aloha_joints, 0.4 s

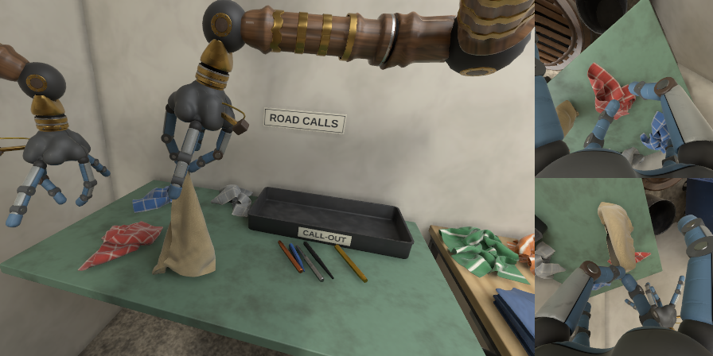R joints 27 78 -97 128 72 -73 -8, 450 107 291, 0 32 -95, -34 89 30, 0, tips 0 -10 175, 115 0 177, 0 8 174, -116 0 177. L joints 82 96 -127 129 69 -58 -28, 427 437 158, 0 0 -100, -18 98 0, 29, tips 0 25 179, 146 0 157, 0 -24 179, -146 0 157. Torso joints 479. Base. Camera -42 -196 485, 90 22 -36, 26 -96 6
[1.423, 1.668, -2.221, 2.247, 1.206, -1.007, -0.491, 0.15, 0.000, 0.025, 0.179, 0.146, 0.000, 0.157, 0.000, -0.024, 0.179, -0.146, 0.000, 0.157, 0.464, 1.361, -1.697, 2.226, 1.258, -1.277, -0.141, 0.00, 0.000, -0.010, 0.175, 0.115, 0.000, 0.177, 0.000, 0.008, 0.174, -0.116, 0.000, 0.177, 0.479, 0.000, 0.000, 0.000]

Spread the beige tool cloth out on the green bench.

[1.423, 1.668, -2.221, 2.246, 1.207, -1.006, -0.491, 0.15, 0.000, 0.024, 0.179, 0.146, 0.000, 0.157, 0.000, -0.025, 0.179, -0.147, 0.000, 0.157, 0.527, 1.339, -1.770, 2.255, 1.208, -1.276, -0.162, 0.00, 0.000, -0.006, 0.173, 0.115, 0.000, 0.177, 0.000, 0.003, 0.171, -0.116, 0.000, 0.177, 0.479, 0.000, 0.000, 0.001]
